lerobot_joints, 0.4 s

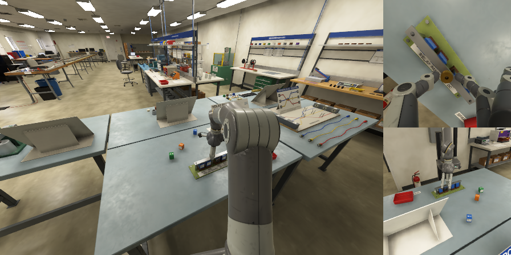R joints 6 24 -3 95 -19 73 -7, 610 -86 101, 0 0 -100, 91 -41 0, 35, tips 0 -30 176, 30 124 157, 0 28 179, -30 122 160. Torso joints 676. Base. Camera 28 143 696, 83 -13 -54, -15 -99 0
{"j1.pos": 6.4, "j2.pos": 23.8, "j3.pos": -3.3, "j4.pos": 94.6, "j5.pos": -18.5, "j6.pos": 72.7, "j7.pos": -6.5, "grip.pos": 23, "thumb_x.pos": 0.0, "thumb_y.pos": -30.2, "thumb_z.pos": 175.9, "index_x.pos": 30.3, "index_y.pos": 124.4, "index_z.pos": 157.3, "middle_x.pos": 0.0, "middle_y.pos": 28.5, "middle_z.pos": 178.5, "ring_x.pos": -30.3, "ring_y.pos": 121.6, "ring_z.pos": 159.9, "t1.pos": 675.9, "forward.pos": 0.0, "left.pos": 0.0, "turn_left.pos": 0.0}

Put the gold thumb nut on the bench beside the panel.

{"j1.pos": -0.8, "j2.pos": 24.2, "j3.pos": -12.6, "j4.pos": 94.7, "j5.pos": -14.2, "j6.pos": 72.7, "j7.pos": 38.2, "grip.pos": 23, "thumb_x.pos": 0.0, "thumb_y.pos": -29.9, "thumb_z.pos": 175.9, "index_x.pos": 30.3, "index_y.pos": 125.2, "index_z.pos": 157.2, "middle_x.pos": 0.0, "middle_y.pos": 28.6, "middle_z.pos": 178.5, "ring_x.pos": -30.3, "ring_y.pos": 125.8, "ring_z.pos": 156.6, "t1.pos": 675.9, "forward.pos": 0.1, "left.pos": 0.0, "turn_left.pos": 0.0}
